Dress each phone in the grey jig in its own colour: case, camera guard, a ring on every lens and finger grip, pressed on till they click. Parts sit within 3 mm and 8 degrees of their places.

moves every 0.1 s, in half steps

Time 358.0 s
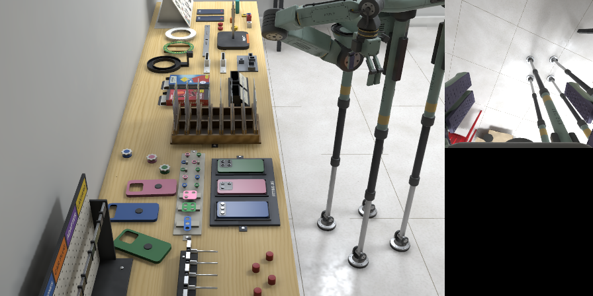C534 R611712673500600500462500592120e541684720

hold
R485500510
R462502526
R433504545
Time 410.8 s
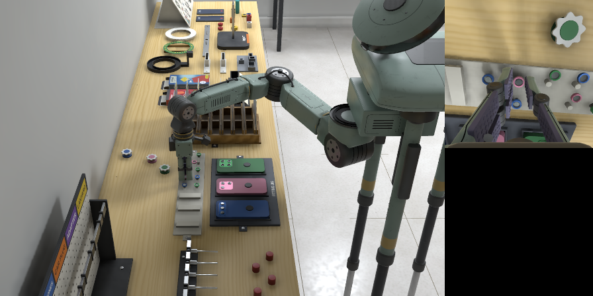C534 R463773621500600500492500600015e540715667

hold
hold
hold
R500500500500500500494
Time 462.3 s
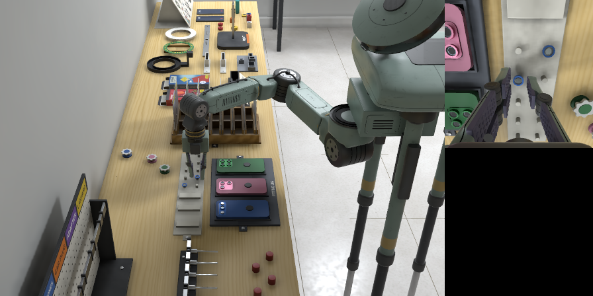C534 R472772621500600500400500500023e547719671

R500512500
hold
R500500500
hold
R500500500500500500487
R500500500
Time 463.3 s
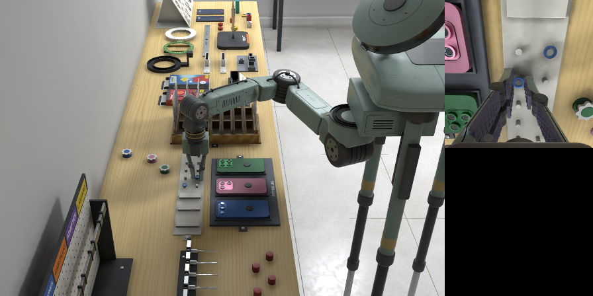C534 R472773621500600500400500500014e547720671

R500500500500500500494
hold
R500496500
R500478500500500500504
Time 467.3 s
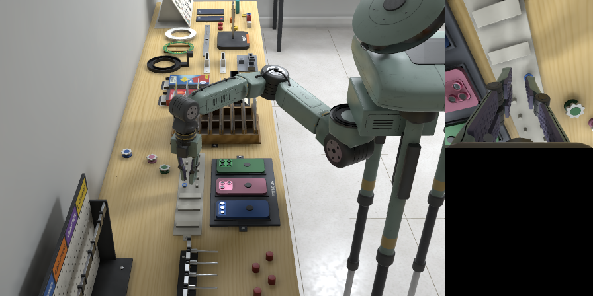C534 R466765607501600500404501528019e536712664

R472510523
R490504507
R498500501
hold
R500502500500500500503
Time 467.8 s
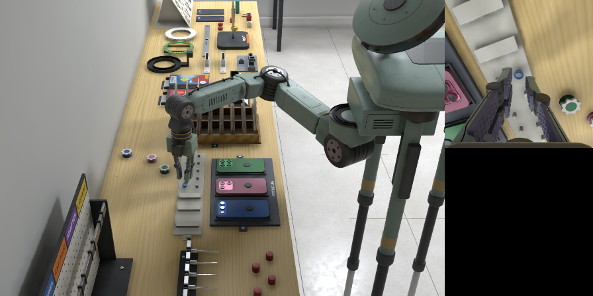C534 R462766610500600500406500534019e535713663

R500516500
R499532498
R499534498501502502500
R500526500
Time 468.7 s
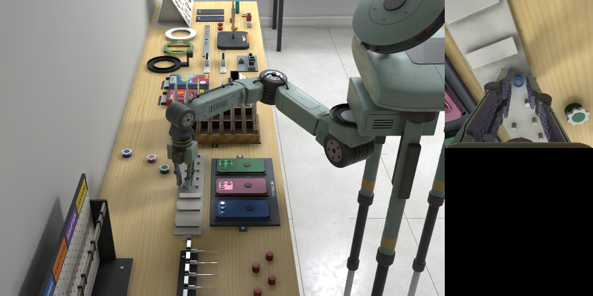C534 R462773610500600500406500534022e535716664

hold
hold
hold
hold
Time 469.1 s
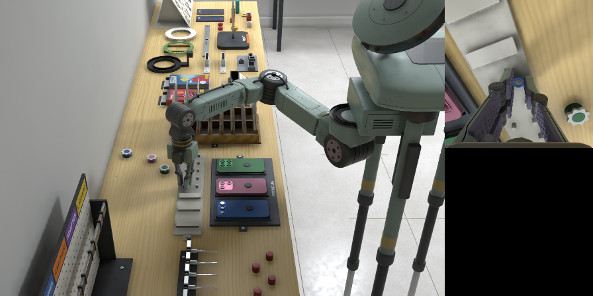C534 R462773610500600500406500534014e535716664

hold
R500500500500500500494
R500500500500500500504
R500488500
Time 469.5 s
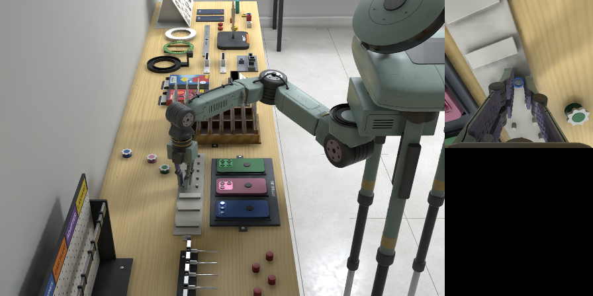C534 R462773610500600500406500534014e535716664

R500468500
R511454486e503470496
R531458464
R551468441
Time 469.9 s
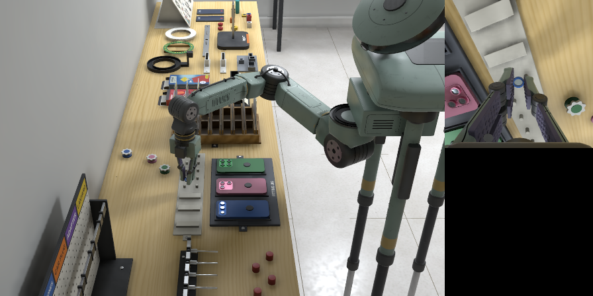C534 R465766607500600500406500534014e535712663

R562476424
R567488416e489482488
R572498412e486482485
R571508415e479490481
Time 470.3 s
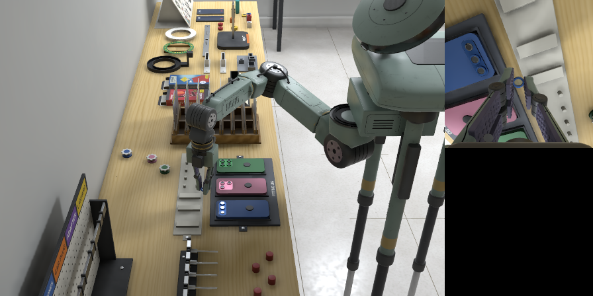C534 R481763588499600501406499535014e534708661

R570516417e476494479
R560518429
R549516442
R530510462
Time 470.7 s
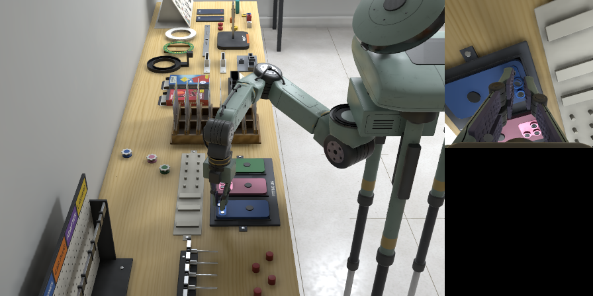C534 R492766574500600501406499534014e529707657

R514504484
hold
R500500500
hold
hold
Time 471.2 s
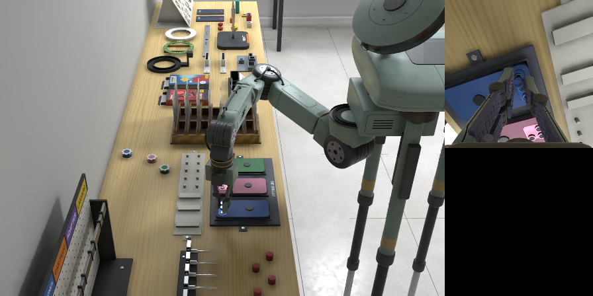C534 R493766573500600500406500535014e528707656

R498512501
R498524501
R500524500
R500516500
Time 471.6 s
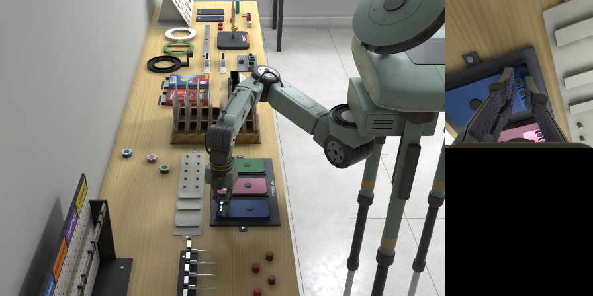C534 R493769573500600500406500535014e527709656

R500514500
R500516500
hold
R500512500
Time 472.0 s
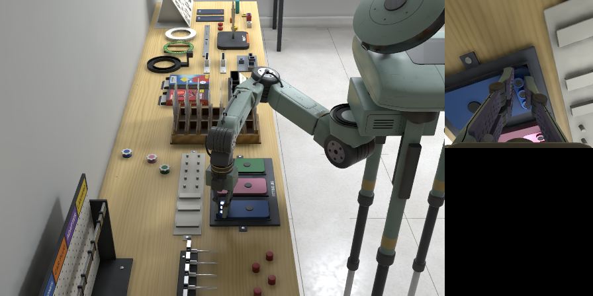C534 R493771573500600500406500535014e527710656

hold
hold
R500506500500500500510
R500502500502500499505
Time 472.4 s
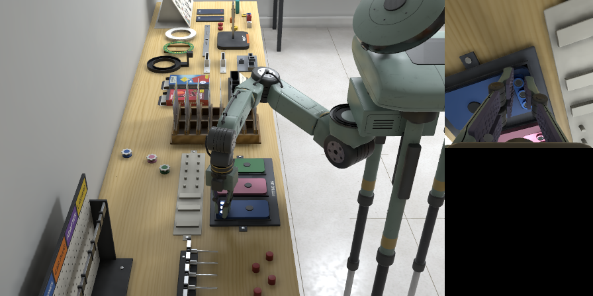C534 R493771573500600500406500535016e527710656

hold
R500500500500500500500
R500486500
R496472505e507480501
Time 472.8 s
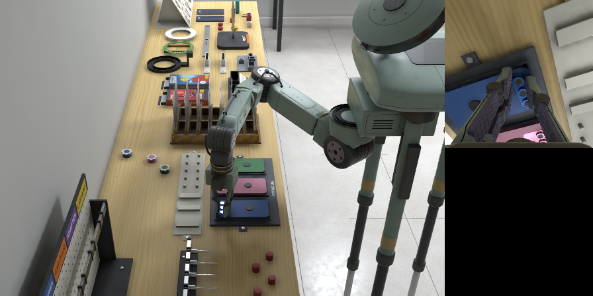C534 R493769573500600501406500534019e527710656

R478466527
R457466553
R440466576
R431466589e530498523
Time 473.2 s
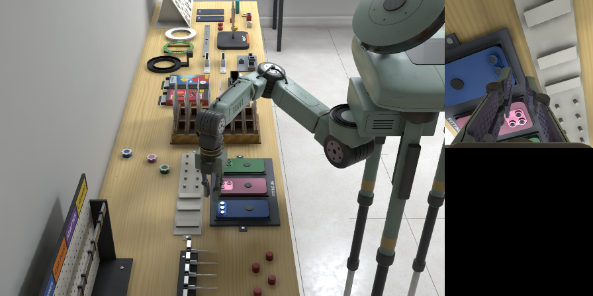C534 R485763582500600500406500535019e532708659

R426472596e528494519
R425478594
R425484594
R425488594
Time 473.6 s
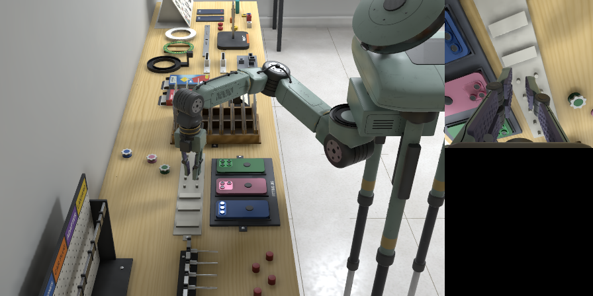C534 R468757605500600500406500535019e536708663

R426494596e497502499
R426498596e493500495
R423500595e486502489
R428504588e479506486
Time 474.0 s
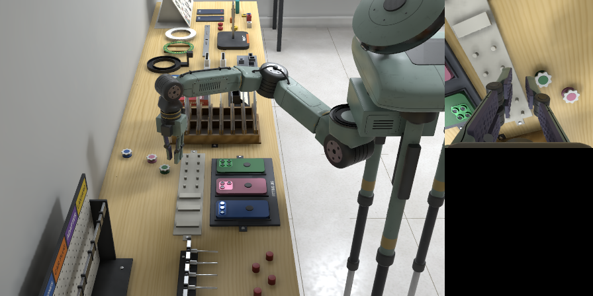C534 R452756625501600500406501535019e534709662

R441504573e479506486
R455502557e482504487
R474502529
R491502509
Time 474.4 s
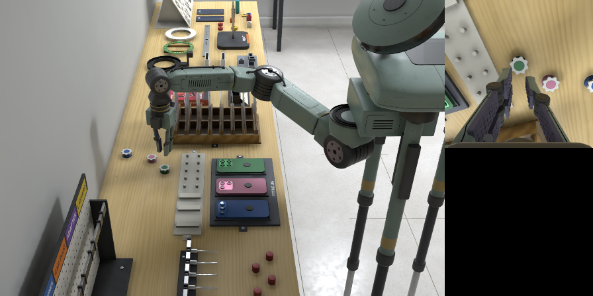C534 R445757635500600500406501535019e530710659

hold
hold
R498516496500500500531
R498532496
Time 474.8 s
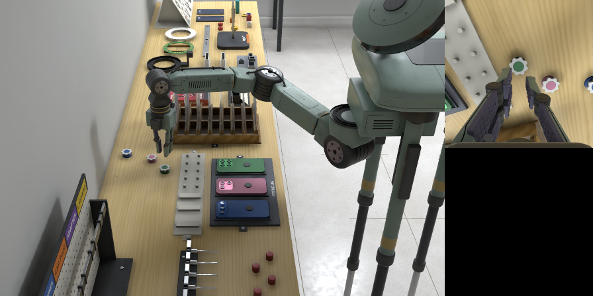C534 R444759635500600500406500535022e530711659

R497542495
R498542496
R500542496
R502542499e503516505
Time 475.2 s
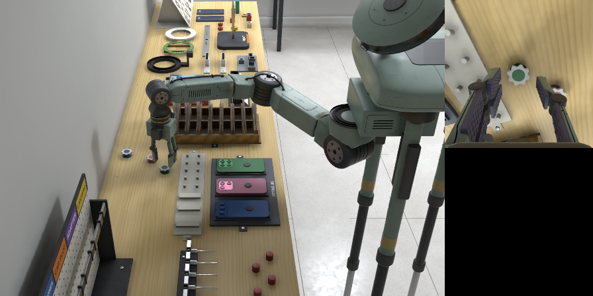C534 R444767634500600500406500534050e530716660

R500540500e502512504
R500536500
R500526500
R500516500
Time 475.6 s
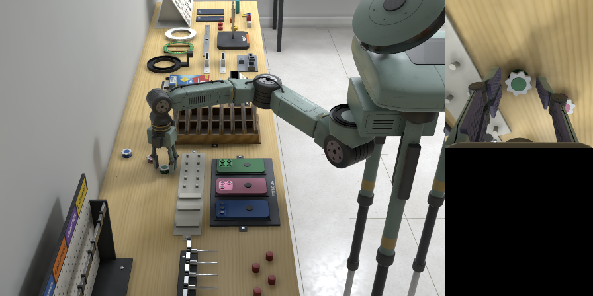C534 R444774634500600500406500535050e530718661

hold
hold
hold
R500498500500500500480
hold
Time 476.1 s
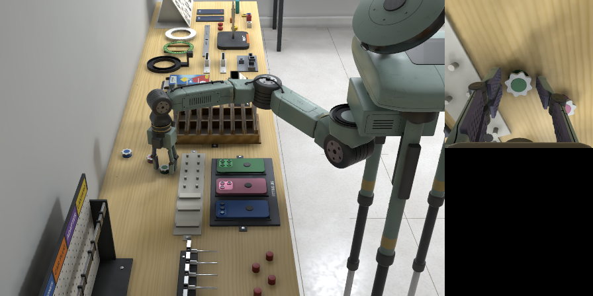C534 R444775634500600500406500535048e530719661

R500500500
hold
hold
hold
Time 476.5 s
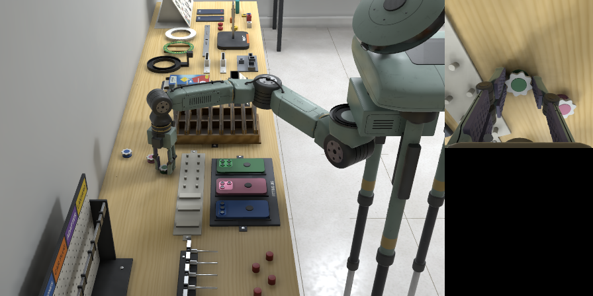C534 R444775634500600500406500535037e530719661

hold
R500500500500500500490
hold
hold
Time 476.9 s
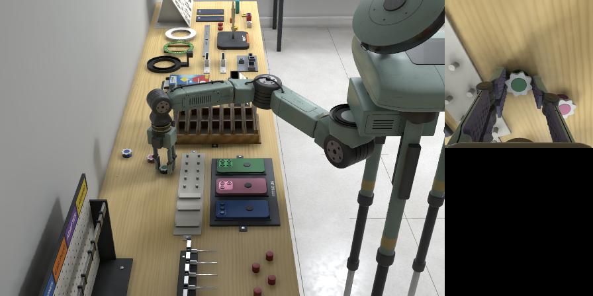C534 R444775634500600500406500535036e530719661

R500486500
R500460500
R518448500
R549458500e540472525
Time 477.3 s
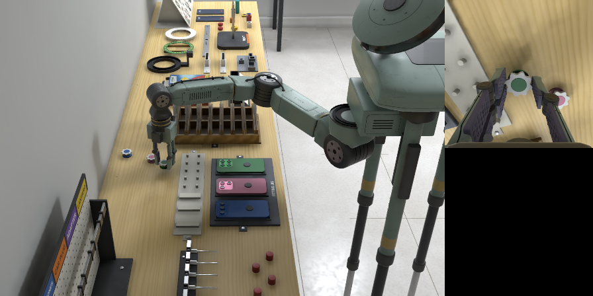C534 R445768634500600500406500535036e531716661

R584470502
R612478504
R627482503e601494554
R634486504e610492549
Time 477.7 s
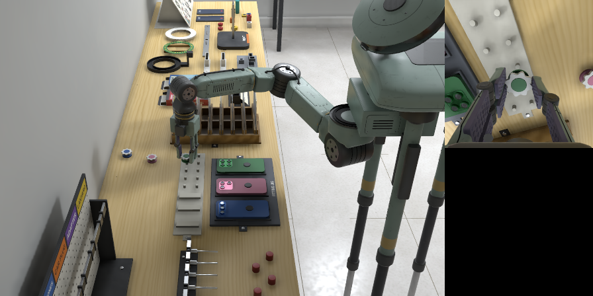C534 R467763634499600501406499535036e549713671

R633492502e608496540
R632500503e611504533
R632506503e614504525
R629508502
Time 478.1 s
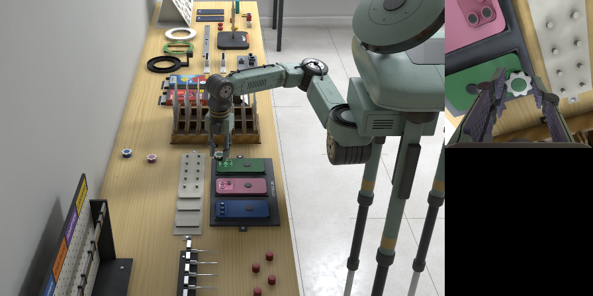C534 R491762635499600501406499535036e573713678

R615510502
R590510501
R559508501e554506500
R525504501
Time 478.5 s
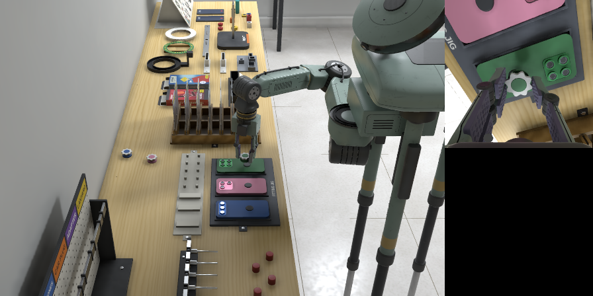C534 R513764635499600500406499535036e591716680

hold
hold
hold
R500514500
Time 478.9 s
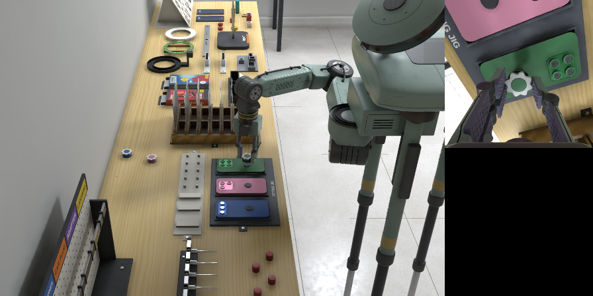C534 R514764635500600500406500534036e592716680

R500528500
R500528500
R500518500
R500514500
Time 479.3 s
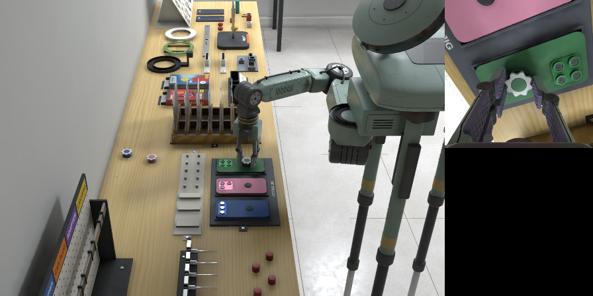C534 R514769635500600500406500535036e592718680

R499516498
R499524498
R500530500
R500532500
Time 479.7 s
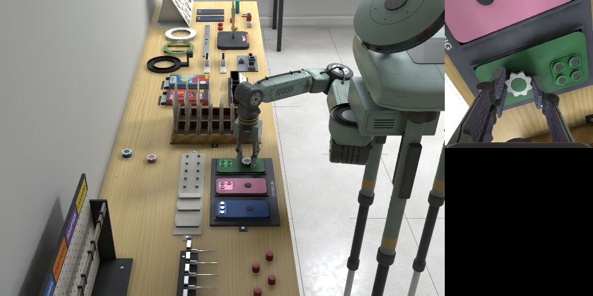C534 R514769635500600501406499535036e592719680

hold
R499530498
hold
R499528498500500500514
R499516498
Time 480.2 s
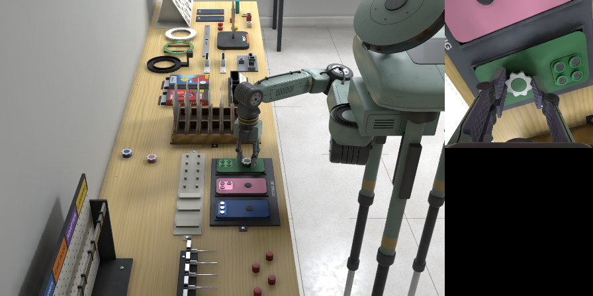C534 R514770635500600500406500535039e592720680

R499496498e502492499
R499488498
R500486500
R500474500
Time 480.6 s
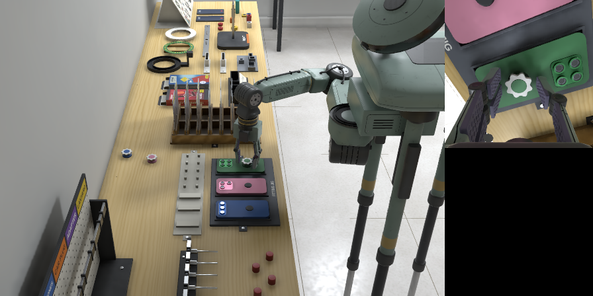C534 R514769635500600500406500535050e592718680

R494458501
R463454507
R427462515e432468494
R395470519e408472491
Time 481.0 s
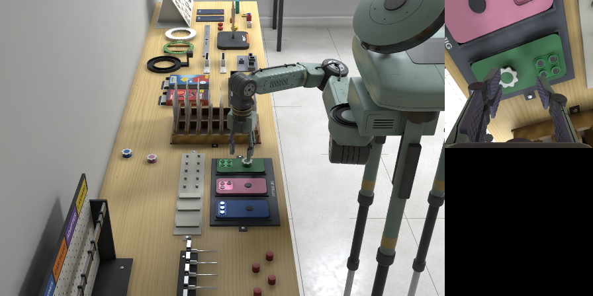C534 R507761637500600500406500535050e585714679

R380472520e396478485
R372478522e393484480
R371482525e394484473
R371484525e396490468
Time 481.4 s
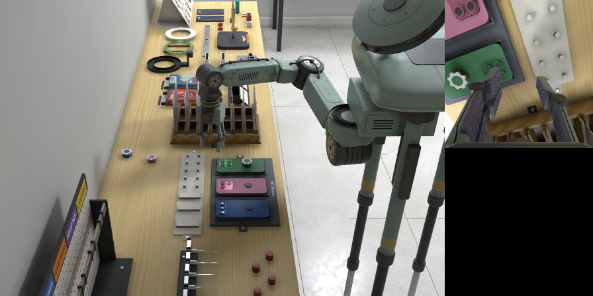C534 R481756641501600500406501535050e563710676

R369484524e394492460
R370488523e397492451
R371490525e397492443
R375502523
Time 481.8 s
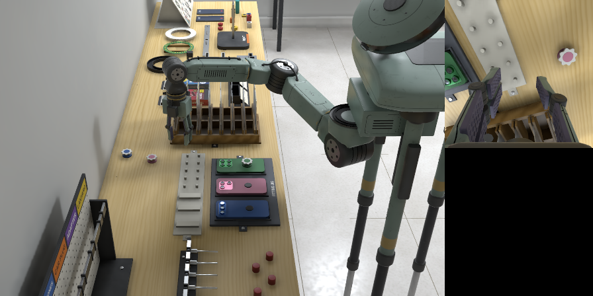C534 R454752647501600499406501535050e540708665

R381516522
R402526519
R431526515
R464516509
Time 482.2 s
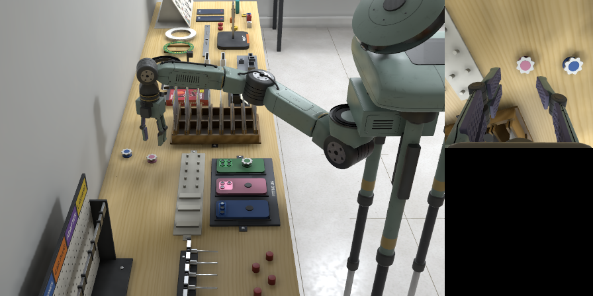C534 R435756650501600499406501535050e522711652

R488506504
hold
hold
R497526499e502504504
